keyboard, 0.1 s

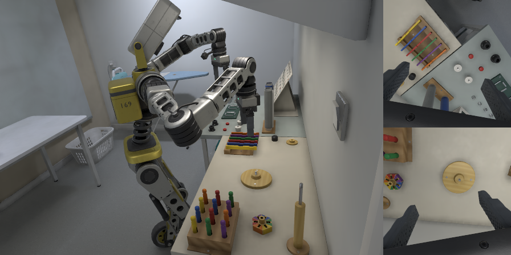R 146 366 784, 0 100 1, -2 -1 100, 92. L 110 290 1195, 0 100 0, -30 0 95, 110. Base. Camera 628, -5 40 91, 99 13 0

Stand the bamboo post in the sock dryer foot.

R> d6 s24 e10 x8
